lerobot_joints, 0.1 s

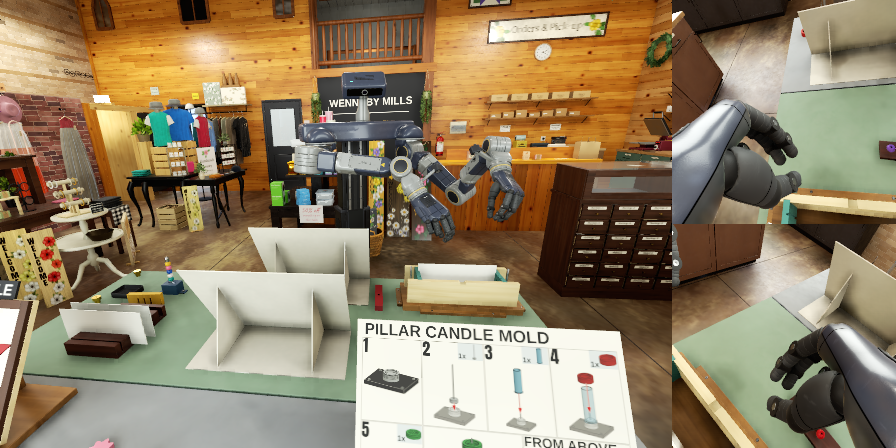R joints 19 94 -97 74 71 -49 71, 635 11 1123, 0 35 -94, 100 0 0, 13, tips 15 33 125, 24 61 125, 6 61 125, -10 40 66, -21 39 59. L joints 21 64 -28 70 39 -86 22, 660 166 1173, -1 -34 -94, -100 0 1, 13, tips 15 -33 125, 24 -61 125, 6 -61 126, -10 -40 66, -22 -39 60. Torso joints 699. Base. Camera 1372 -556 1446, -91 28 -30, 31 95 -3
{"right_j1.pos": 19.3, "right_j2.pos": 94.2, "right_j3.pos": -96.8, "right_j4.pos": 73.5, "right_j5.pos": 71.0, "right_j6.pos": -49.5, "right_j7.pos": 71.0, "right_grip.pos": 14, "right_thumb_x.pos": 14.6, "right_thumb_y.pos": 32.7, "right_thumb_z.pos": 124.5, "right_index_x.pos": 23.8, "right_index_y.pos": 60.9, "right_index_z.pos": 125.2, "right_middle_x.pos": 6.1, "right_middle_y.pos": 60.6, "right_middle_z.pos": 125.5, "right_ring_x.pos": -9.7, "right_ring_y.pos": 40.4, "right_ring_z.pos": 65.9, "right_little_x.pos": -21.3, "right_little_y.pos": 39.1, "right_little_z.pos": 59.4, "left_j1.pos": 20.6, "left_j2.pos": 64.0, "left_j3.pos": -27.8, "left_j4.pos": 70.3, "left_j5.pos": 39.3, "left_j6.pos": -86.4, "left_j7.pos": 21.8, "left_grip.pos": 13, "left_thumb_x.pos": 15.1, "left_thumb_y.pos": -33.1, "left_thumb_z.pos": 124.5, "left_index_x.pos": 23.5, "left_index_y.pos": -60.9, "left_index_z.pos": 125.3, "left_middle_x.pos": 6.1, "left_middle_y.pos": -61.2, "left_middle_z.pos": 125.6, "left_ring_x.pos": -9.8, "left_ring_y.pos": -40.0, "left_ring_z.pos": 66.0, "left_little_x.pos": -21.6, "left_little_y.pos": -38.8, "left_little_z.pos": 59.6, "t1.pos": 698.5, "forward.pos": 0.0, "left.pos": 0.0, "turn_left.pos": 0.0}

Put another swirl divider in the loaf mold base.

{"right_j1.pos": 19.4, "right_j2.pos": 94.2, "right_j3.pos": -96.8, "right_j4.pos": 73.6, "right_j5.pos": 71.0, "right_j6.pos": -49.4, "right_j7.pos": 70.9, "right_grip.pos": 14, "right_thumb_x.pos": 14.6, "right_thumb_y.pos": 32.5, "right_thumb_z.pos": 124.5, "right_index_x.pos": 23.1, "right_index_y.pos": 61.0, "right_index_z.pos": 125.2, "right_middle_x.pos": 6.1, "right_middle_y.pos": 60.5, "right_middle_z.pos": 125.5, "right_ring_x.pos": -9.8, "right_ring_y.pos": 40.6, "right_ring_z.pos": 65.7, "right_little_x.pos": -21.1, "right_little_y.pos": 39.1, "right_little_z.pos": 59.4, "left_j1.pos": 20.5, "left_j2.pos": 64.0, "left_j3.pos": -27.8, "left_j4.pos": 70.4, "left_j5.pos": 39.2, "left_j6.pos": -86.4, "left_j7.pos": 21.8, "left_grip.pos": 14, "left_thumb_x.pos": 15.2, "left_thumb_y.pos": -33.0, "left_thumb_z.pos": 124.5, "left_index_x.pos": 23.5, "left_index_y.pos": -60.7, "left_index_z.pos": 126.0, "left_middle_x.pos": 6.1, "left_middle_y.pos": -61.4, "left_middle_z.pos": 125.7, "left_ring_x.pos": -9.7, "left_ring_y.pos": -40.2, "left_ring_z.pos": 65.5, "left_little_x.pos": -21.1, "left_little_y.pos": -38.9, "left_little_z.pos": 59.0, "t1.pos": 698.5, "forward.pos": 0.0, "left.pos": -1.6, "turn_left.pos": 0.0}
